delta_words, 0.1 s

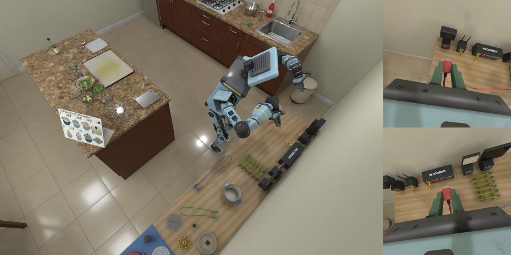R 655 1251 787, 41 79 -45, -74 1 -68, 20. L 949 1252 1148, 46 75 -48, -73 0 -68, 20. Base. Camera 1643, -2 85 52, 100 2 0

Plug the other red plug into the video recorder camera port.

R right 0 close 20 L right 0 close 20 B500500500
